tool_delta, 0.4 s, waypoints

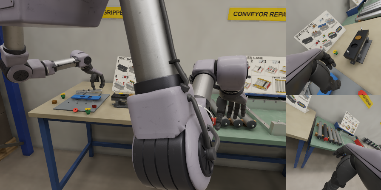R 285 278 539, 0 100 1, 60 0 80, 96, tips 15 -12 123, 26 105 124, 5 106 125, -16 106 122, -40 102 103. L -279 322 1046, 2 100 -1, -58 0 -82, 42, tips 15 -19 124, 23 -75 125, 5 -76 125, -11 -40 66, -27 -38 60. Base. Camera 444, 1 33 94, 100 -2 0

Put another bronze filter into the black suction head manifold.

R500500500500500500500t500500500i500500500m500500500r500500500l500500500 L378579531500499443500t500500500i500501500m500501500r500500499l500500500 B500500500
